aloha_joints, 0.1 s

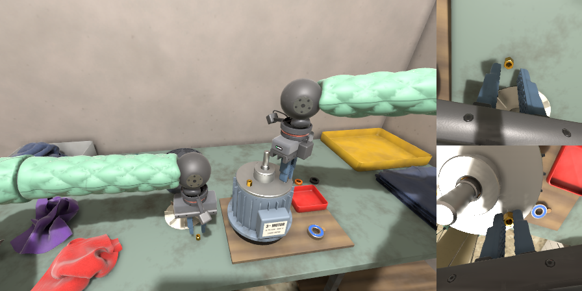R joints -27 108 34 137 104 -82 -144, 504 -368 212, 0 0 -100, 33 -95 0, 12. L joints 87 18 -96 117 84 -85 87, 555 -127 48, 0 0 -100, 22 98 0, 23. Torso joints 623. Camera 146 -38 567, 81 -31 -50, -36 -93 0
[1.526, 0.311, -1.672, 2.047, 1.475, -1.487, 1.520, 0.21, -0.474, 1.886, 0.593, 2.394, 1.823, -1.432, -2.507, 0.11, 0.623]

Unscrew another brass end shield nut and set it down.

[1.526, 0.311, -1.673, 2.047, 1.474, -1.486, 1.520, 0.21, -0.484, 1.883, 0.605, 2.394, 1.823, -1.437, -2.836, 0.25, 0.623]
